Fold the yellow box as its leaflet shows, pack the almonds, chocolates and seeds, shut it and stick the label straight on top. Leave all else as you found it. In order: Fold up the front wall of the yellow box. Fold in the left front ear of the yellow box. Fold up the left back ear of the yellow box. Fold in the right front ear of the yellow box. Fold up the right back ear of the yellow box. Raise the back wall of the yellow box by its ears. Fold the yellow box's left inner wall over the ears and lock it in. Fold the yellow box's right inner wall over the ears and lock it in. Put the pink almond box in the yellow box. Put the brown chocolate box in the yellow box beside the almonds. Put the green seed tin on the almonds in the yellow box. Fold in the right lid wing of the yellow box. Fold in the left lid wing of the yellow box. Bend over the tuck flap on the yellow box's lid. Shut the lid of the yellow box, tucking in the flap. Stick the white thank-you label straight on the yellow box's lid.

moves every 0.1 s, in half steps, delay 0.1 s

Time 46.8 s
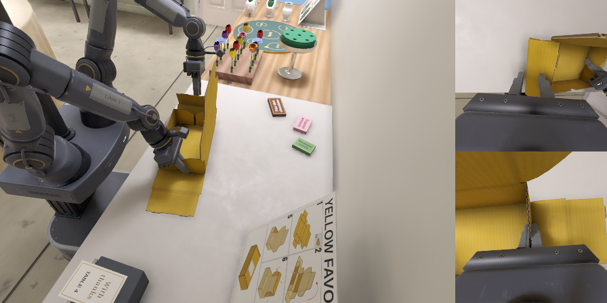C547 R474671383547588495489500401003e401563358 L478649456504594465490466407038e407562497

L498500493499498496500
L496500492499498496500
L497502490500498494500
L497502486500498494500
L498500471499498491500
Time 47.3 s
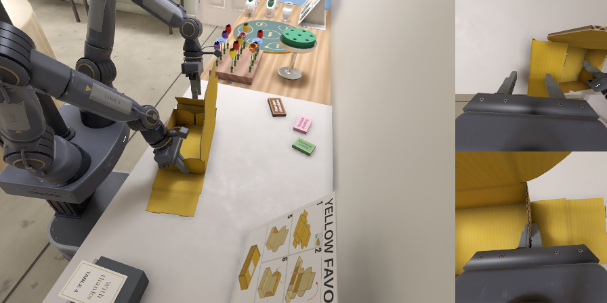C547 R474671383547588495489500401003e401563357 L478649454509593465490466407060e405561497

L498500459500496489500
L498504452498496487500
L498508452498496487500
L501514456497494484500
L503518458497494484500
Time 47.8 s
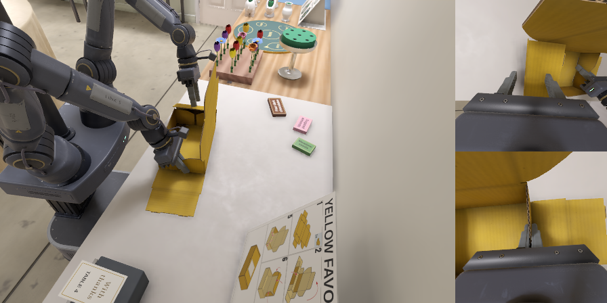C547 R475671383547588494488500401003e401563358 L477650444519591464489466407060e404560496

L506524462500494483500
L506526466504494482500
R497506501499498502500 L506526477512494485500
L506522485520496486500
L503522491528498487500
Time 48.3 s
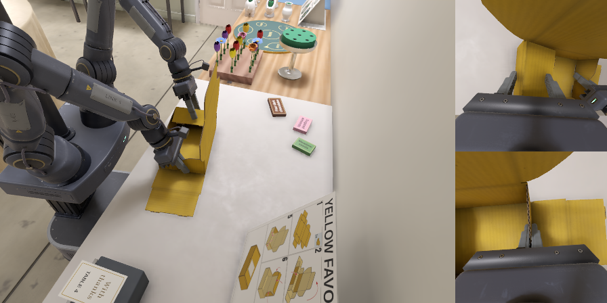C547 R475671383547588494488500401003e401563358 L479656435534588468490470405060e406560490

L501520496531498490500
L503518497529498491500
L503516499522500493500
L503508499512500496500
L500504500
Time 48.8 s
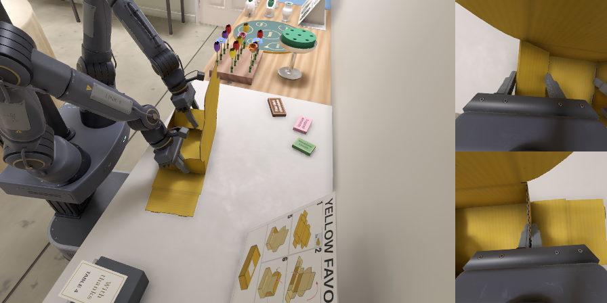C547 R475671383547588494488500401003e401563358 L480661433543590491489495401060e406558475

hold
hold
L499504504500500500490
L500508506500502500490
L503512510502502501476
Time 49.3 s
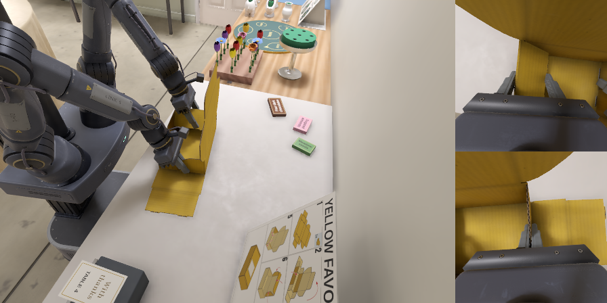C547 R475671383547588494488500401003e401563358 L480661433544590493489497401060e406558473

L505516510504502501500
L504518506
L505522504502502501500
L505518504501502498500
L503512503
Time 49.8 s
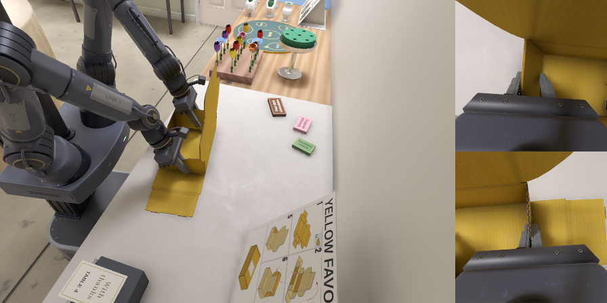C547 R475671383547588494488500401003e401563358 L481665436543590495488500401036e409559472

L499508502
hold
hold
hold
R498498499500500500500
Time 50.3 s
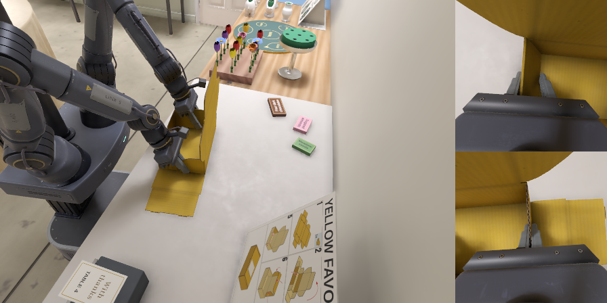C547 R475671383547588494488500401003e401563358 L482667436544590494487500401036e409559471

hold
hold
hold
hold
R499502504
R499506504 L499500504
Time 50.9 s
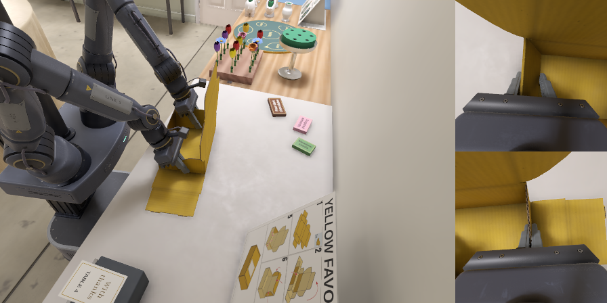C547 R475671383547588494488500401003e401563358 L482667436544590494487500401036e409559471

R497506503499498502500
hold
hold
L501498503503500497497
L502498507507500494500
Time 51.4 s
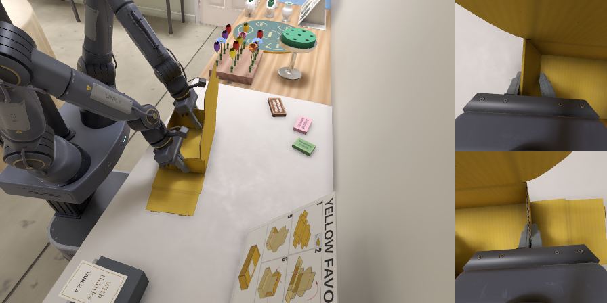C547 R475671383547588494488500401003e401563358 L482667437544590494487500401036e409559471

L501496509509500493500
L502494511512500491500
L503494514512500490500
L505494515513500488497
L505494517513498488500
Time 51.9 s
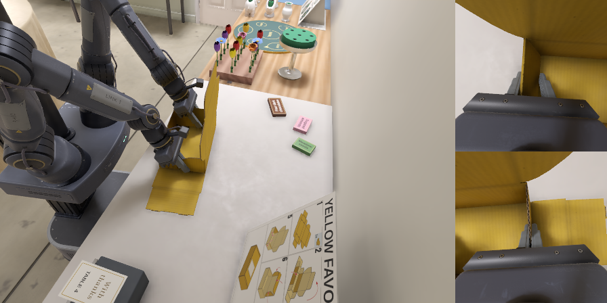C547 R475671384547588495488501401003e401563358 L482667438550587500486508401034e406559465

L505494517512498490500
L503496514509498493500
L504500512
L502502511505498498500
L502502511
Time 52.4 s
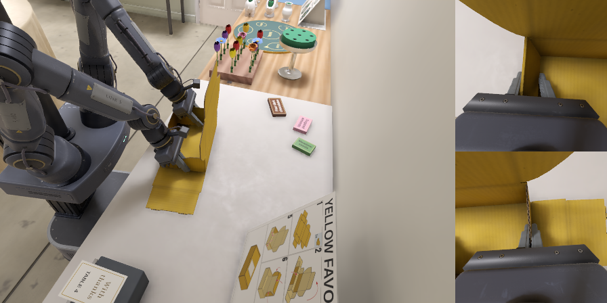C547 R475671384547588496488502401003e401563358 L483666440555583506487516402034e403559459

L501504509
L501508509
L503510510
L503514510
L505516508
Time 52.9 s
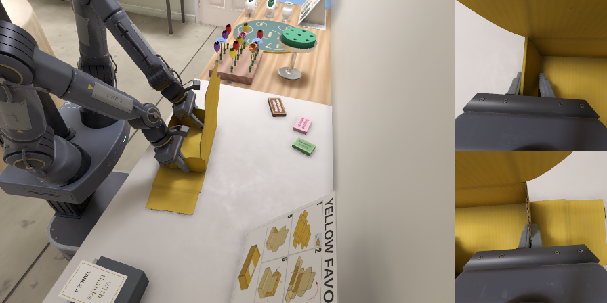C547 R475671384547588494488500401003e402563359 L483668440556583506487516402033e404560457

L505522508503498499497
L507528509
L507532509
L510530508
L511530506
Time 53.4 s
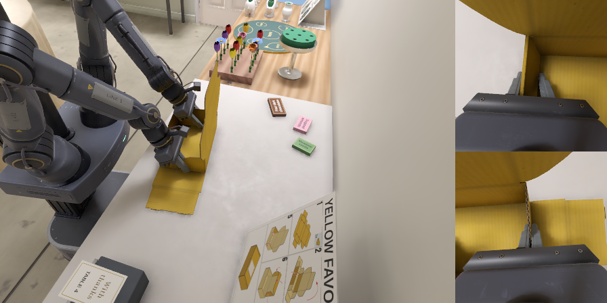C547 R475671384547588494488500401003e402563359 L483668441554584508488518402033e406560457

hold
hold
hold
L511528506498500493491
hold
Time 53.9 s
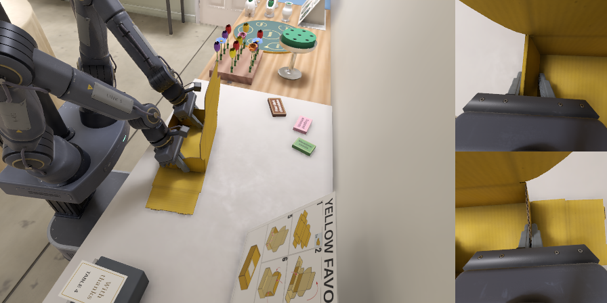C547 R475671384547588494488500401003e402563358 L483669441553584509488518402033e406560457

hold
hold
hold
L512528502
hold
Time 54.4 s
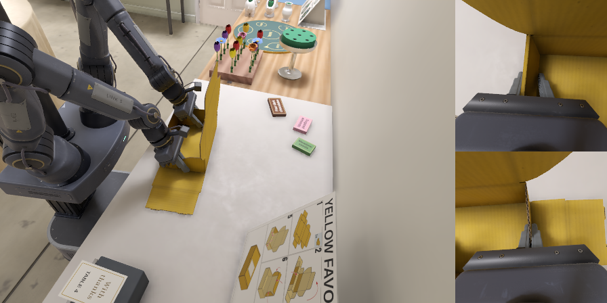C547 R475671384547588494488500401003e402563358 L483669441553584509488518402030e406560458

L512530502
hold
hold
hold
hold
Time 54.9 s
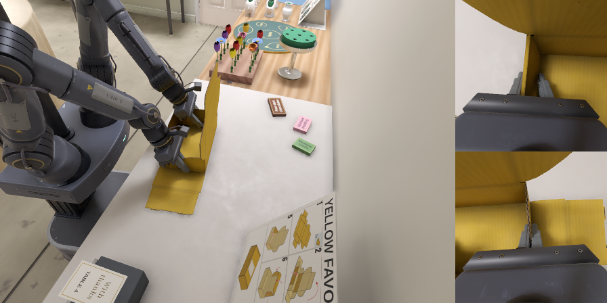C547 R474671384546588494488500401003e402563358 L483669441553584509488518402029e406560458

L514532503
hold
hold
L512526502
L510520502
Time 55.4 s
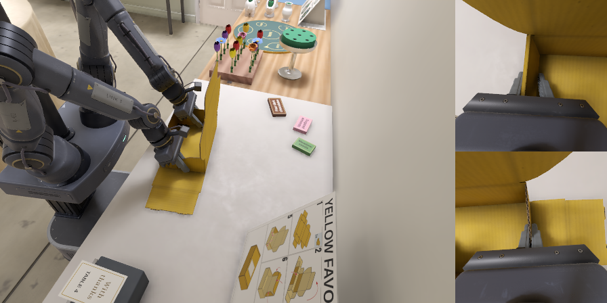C547 R474671384546588494488500401003e402563358 L483669441553584509488518402029e406560458

L510512502
L508502501
L506494500
L504486499
L500482500
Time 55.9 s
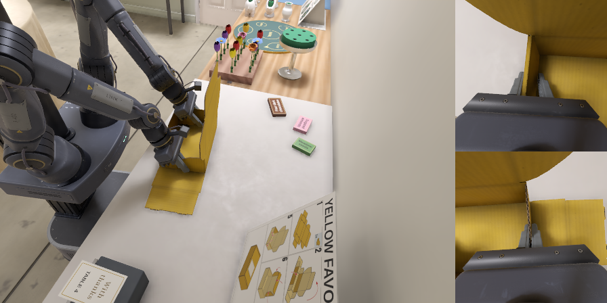C547 R474671384546588494487499401003e401563358 L483668441554584508488517402028e405560458

L500484500
L499488502
hold
L499496502501500498496
L499498502501500498490
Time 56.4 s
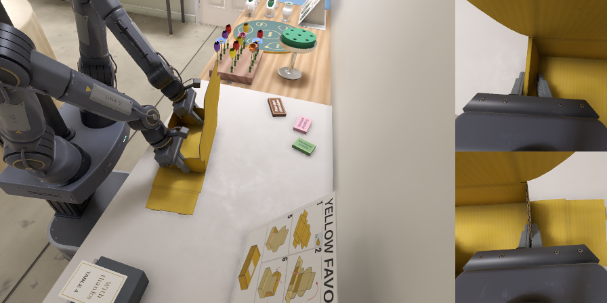C547 R474671384547588496488502401003e401563357 L483665441555583508488517402025e403559459

hold
hold
hold
L500500500503498499504
L500500500503498499500
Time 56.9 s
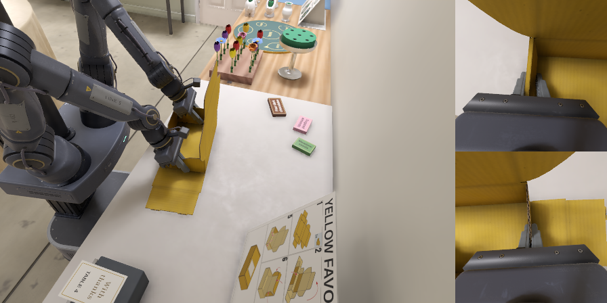C547 R474671384547588496488502401003e401563357 L483665441555583506487516402019e403559460

hold
R498498499500500500500 L498498499500500500500
hold
hold
L499500502
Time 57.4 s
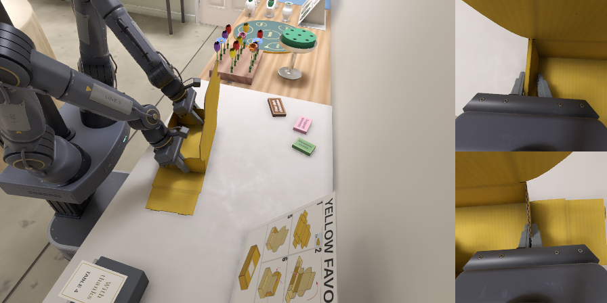C547 R474671384547588496488501401003e401563357 L483665440555583506487516402025e403559460

R498500499
hold
R498502499 L499500504503500499500
R498506495498498499500 L500500506503498497500
R498506495496498499500
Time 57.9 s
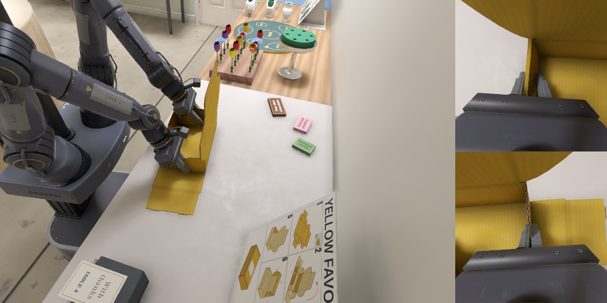C547 R475671384547588496488502401003e401563357 L483665441555583507487516402025e403559459

hold
hold
L501500503502500501493
hold
hold
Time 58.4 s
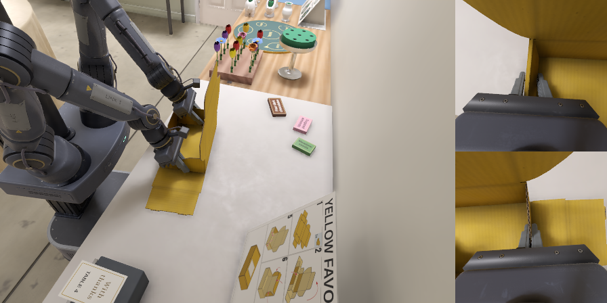C547 R474671384547588495488501401003e401563358 L483666441556583508488517402025e403559458

hold
hold
L499498504501498498493
hold
hold
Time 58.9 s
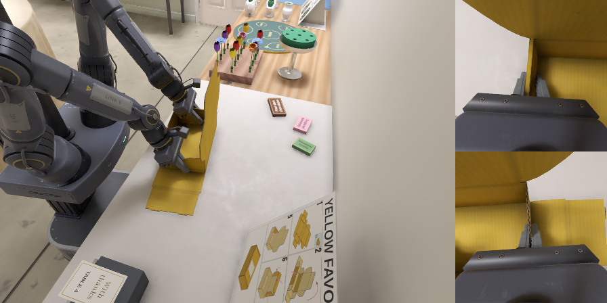C547 R475671384547588495488501401003e401563358 L483666441556583507487516402019e403559459

L501500503
L501500503503498499493
hold
hold
L501500503505498498500
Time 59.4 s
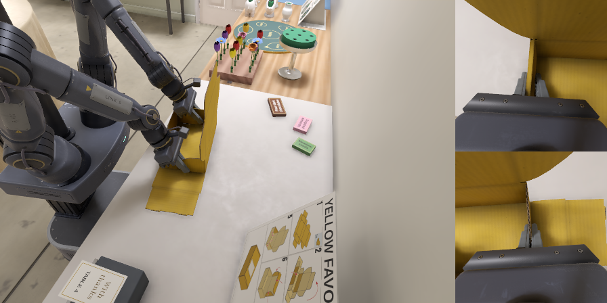C547 R475671384547588495488501401003e401563358 L483666441555583506487515402016e403559460

L499500502505498498494
L499500502
L501502503
hold
L499504502
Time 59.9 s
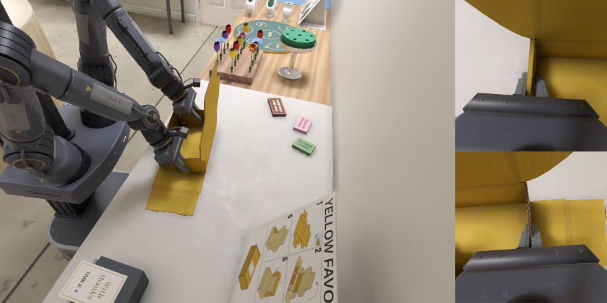C547 R475671383547588495488501401003e401563358 L483666441556583506487515402016e403559459

L499504502
L499506504
L501508504
L503512503
L503516503
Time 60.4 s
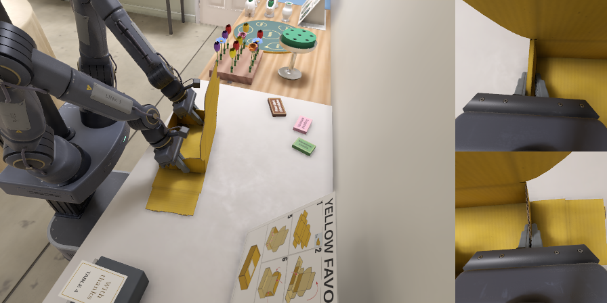C547 R475671383547588494488500401003e401563358 L483667441556583505487515402016e403559458

L505522504
L507530505
L507536505
L509540505
L509540505
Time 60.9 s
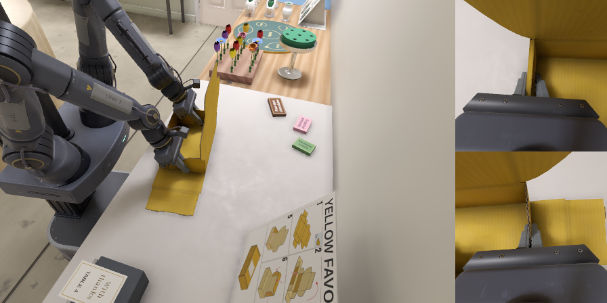C547 R475671383547588494488500401003e402563358 L483667441556582504487514402017e404559457

R502502501500500500500 L502502501500500500500
hold
hold
hold
L502500501505500498494
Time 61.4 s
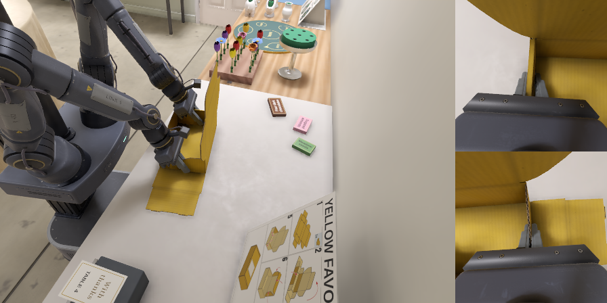C547 R475671383547588494488500401003e401563358 L484668441555583502486512402015e404559459

L502500501505500498509
L502502501
L501504503507498498500
L501510503507498498500
L501514503507498498509
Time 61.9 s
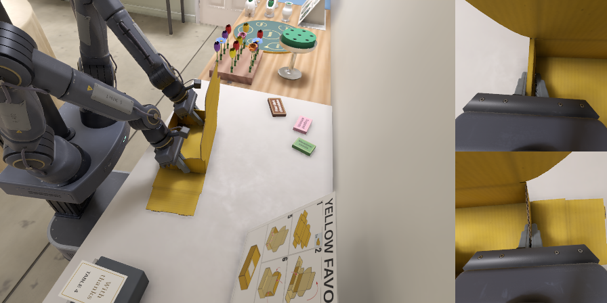C547 R475671383547588494488500401003e402563358 L484668441556583503486513402016e404559459

L503520503507498498500
L503524503507496498500
L505526504508496496509
L505530504508498496500
L507530505508498496509
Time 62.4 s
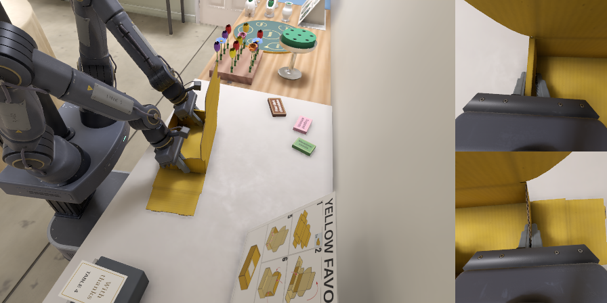C547 R475671383547588494488500401003e402563358 L484669441555583506487516402019e405560456

hold
hold
hold
L508526503504496495510
L508526503504496495504
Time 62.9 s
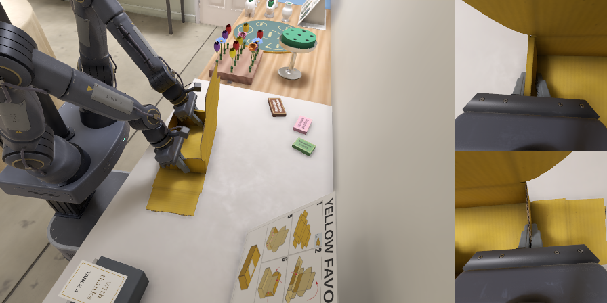C547 R475671383547588494488500401003e402563358 L484669441555583508486518403027e406560455

hold
hold
hold
hold
hold
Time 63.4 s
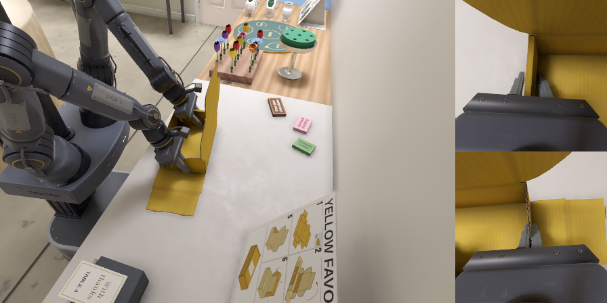C547 R475671383547588494488500401003e402563358 L483670441554584509487519403024e406560456

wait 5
L509524499
hold
hold
R500502500500498500513 L509518499
L507512498
L504508499
R497498501 L504506499
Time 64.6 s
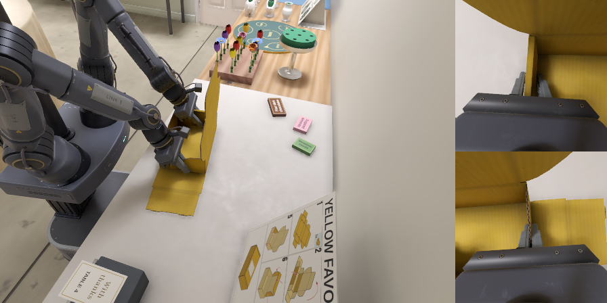C547 R475671383546588494488500401010e402563358 L483669441554584509487519403024e406560456

R489480502
R478456503
R469438504
R464432506 L503508499
R462430505
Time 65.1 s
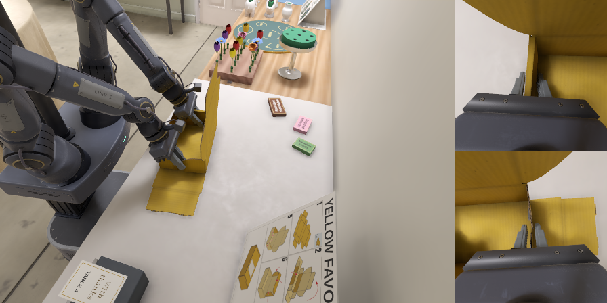C547 R470661384547588495488500401016e390560353 L484669441555583509487519403024e405560455

R465436496499500502500
R484462462502500513500
R502494426503500527500
R507518405505502534500
R505530404504500531500
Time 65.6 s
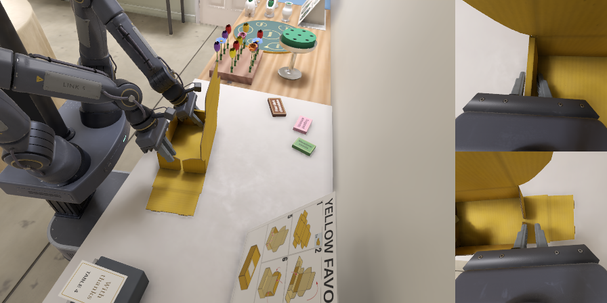C547 R465651376538592495488500401016e381559349 L484669441555583509487519403024e405560455

R502540403502500529500
R496546407503500527500
R491550407503500527500
R493550410502500524500
R493542425501500520500
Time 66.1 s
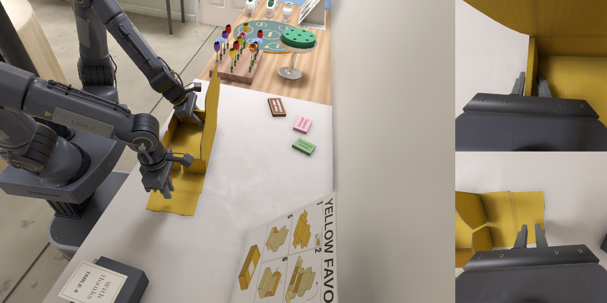C547 R465662351512599499488501401016e392563344 L484669441555583509487519403024e405560455

R494532440501500515500
R497516467501500509500
R498506489
hold
hold
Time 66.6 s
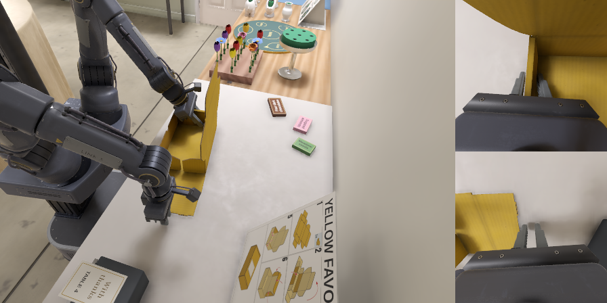C547 R464669338500600501488501401016e399568340 L484669441555583509487519403024e405560455

hold
hold
hold
R501498504
hold
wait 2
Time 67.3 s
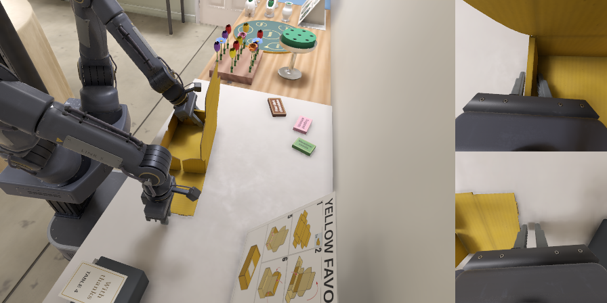C547 R464669338500600500488501401016e399568341 L484669441555583509487519403024e405560455

R499510504
R499522508497502501500
R500522513
R500514517
R499506515
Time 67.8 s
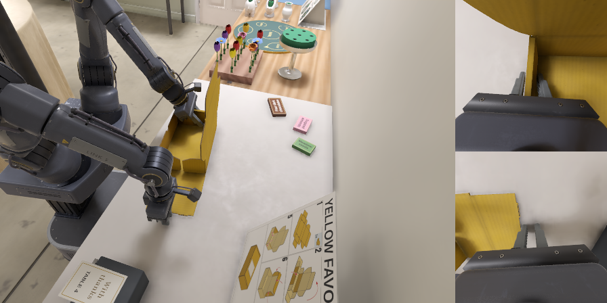C547 R465673340500600499487499401016e401569341 L484669441555583509487519403024e405560455

R500504513
R500504511
R498500510
R500490511503500499500
R500480513505500498500
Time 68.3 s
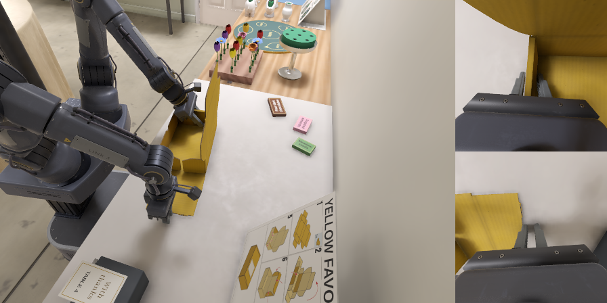C547 R465673341500600499487499401014e401568342 L484669441555583509487519403024e405560455

R502468518515500495500
R502460524524498492500
R503460533531500490500
R505460540534500489500
R505468551534500489500
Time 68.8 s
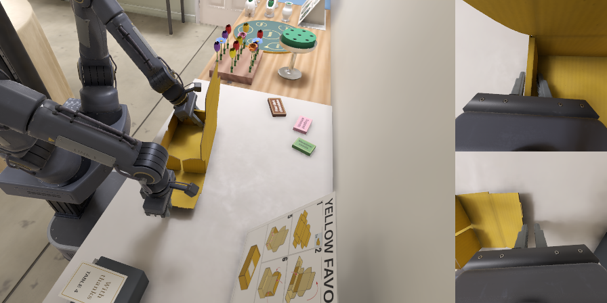C547 R465665343505599512487513402013e395567340 L484669441555583509487519403024e405560455

R507478558531502490500
R507488558521502495500
R506488549
R504476546
R504464542
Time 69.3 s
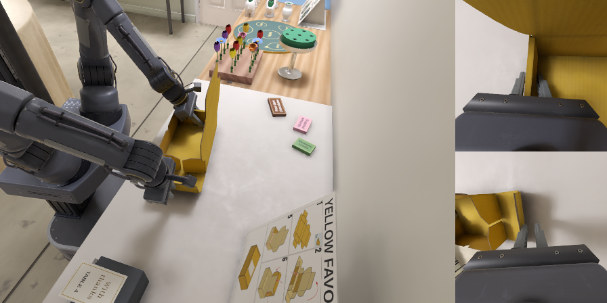C547 R467659356511594532487534407015e392566339 L484669441555583509487519403024e405560455

R504460542
R503464544
R504470542
R503478533
R501488520
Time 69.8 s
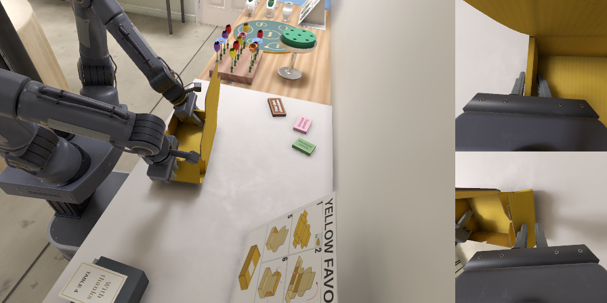C547 R468651366511594532487534407015e390564342 L484669441555583509487519403024e405560455

hold
hold
R499500502
R499500502501500498540
R499500504501500498540
R501500504499500497540
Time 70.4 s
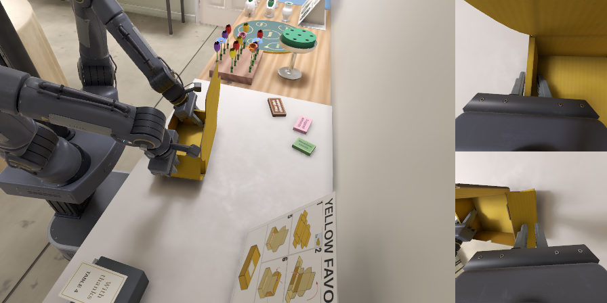C547 R468649368512594533487534407019e390564342 L484669441555583509487519403024e405560455

R500500506499500496540
R500500506499502496527
R500502506499502496500
R499502508498502495500
R500500511498502493500
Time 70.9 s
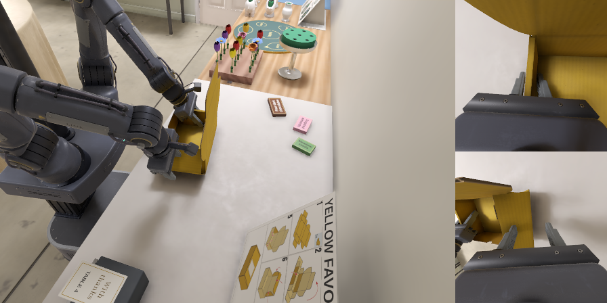C547 R468649369515593532488534407060e389563342 L484669441555583509487519403024e405560455

R501500515498502493500
R503500527498504493500
R507502539499504491500
R511504545498504487500
R513508545497504486500
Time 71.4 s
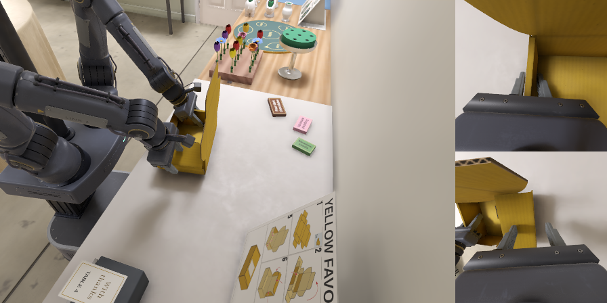C547 R470650376523592531487534407060e387562344 L484669441555583509487519403024e405560455

R513514545497506484500
R513520541497506484500
R515524535495506483500
R515526529493506485500
R513526522485506488500
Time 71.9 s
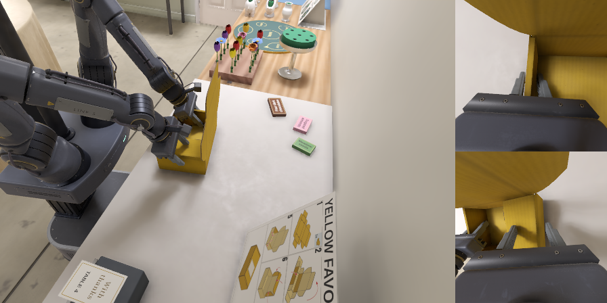C547 R473654387538589526488533406061e388562347 L484669441555583510488519403024e405560455

R510524514477504492500
R507522509470502495500
R505520504467500496500
R504516501469502497500
R503512499477502500500
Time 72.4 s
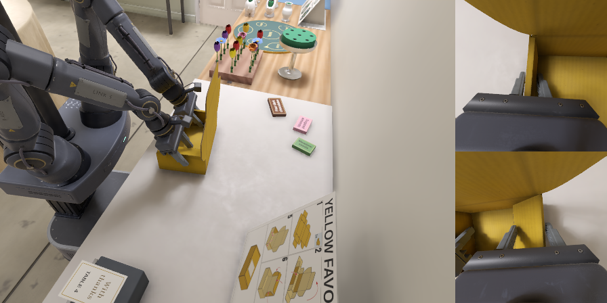C547 R475660389544590502487509401060e395560359 L484669441555583510488519403024e405560455

R503506499487500500500
hold
hold
R497504497497500501476
R498510495
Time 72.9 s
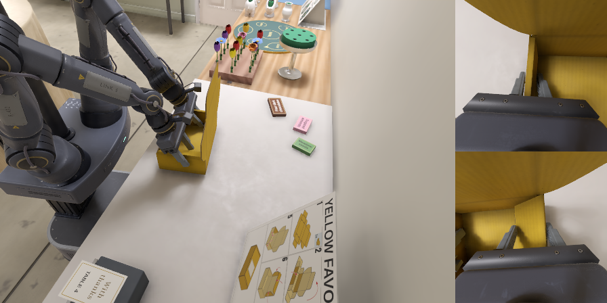C547 R476661389544590497487504401060e396560362 L484669441555583510488519403024e405560455

R496514492497500501500
R497516490496500501500
R498518493
R499520497
R499518496500500500500
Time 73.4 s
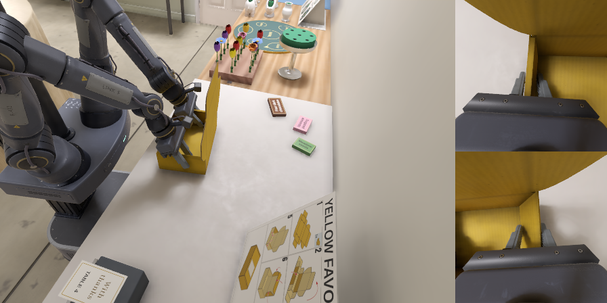C547 R475665387544590495487500401037e398560363 L484669441555583509488519403024e405560455

R497512497498500499497
R498508499
hold
hold
R498502499
